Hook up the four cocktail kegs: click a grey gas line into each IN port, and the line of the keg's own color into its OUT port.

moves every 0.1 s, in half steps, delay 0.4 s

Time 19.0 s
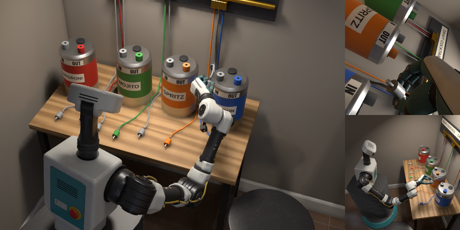C544 R546801618551511585415495552015t515531624i524564626m507560624r490542556l478541551e526849514

R526486545535506484500
R525492543533506485500
R522500538529506487500
R520502533521506489500
R519502528512504493500
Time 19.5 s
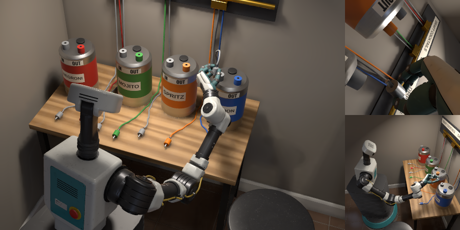C544 R553794629555479581416490554015t515531624i524564626m507560624r490542556l478541551e521848520

R512502519
hold
hold
R496494497502500499500
hold
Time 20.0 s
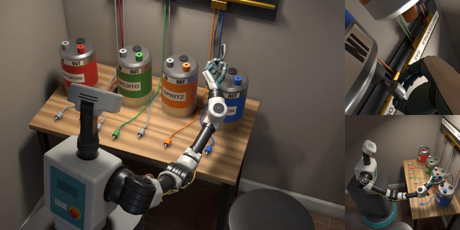C544 R560794638555460574417487555015t515531624i524564626m507560624r490542556l478541551e515844528

hold
hold
R495500498504500498500
R494506497507500496500
R495514498
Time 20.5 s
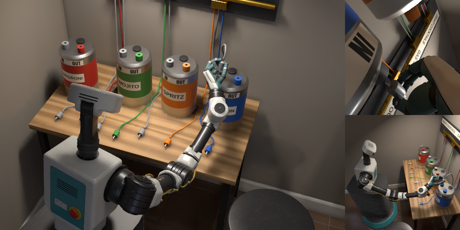C544 R560794639555460573417487555015t515531624i524564626m507560624r490542556l478541551e515843528

R496518500
R497518499
R496516497
R496514497t505524491i498484495m499492497r500501499
R497516499t505520493i498486495m499493497
